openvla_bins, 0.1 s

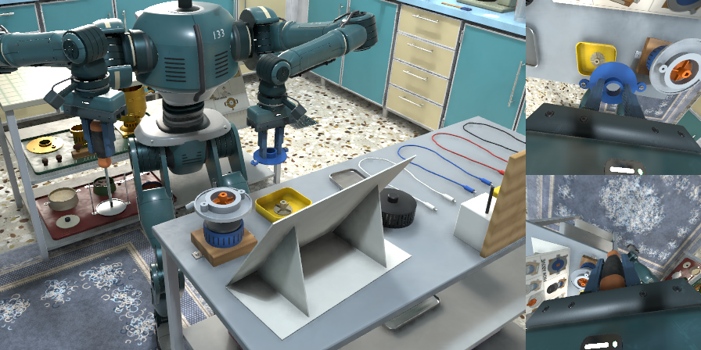R -320 -54 1041, -2 86 52, -94 -19 28, 29. L 19 -60 1291, -2 85 52, -85 26 -46, 32. Base. Camera 822, 2 -86 -51

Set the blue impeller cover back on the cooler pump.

128 128 128 128 128 128 0 115 134 116 128 131 130 1 128 128 128
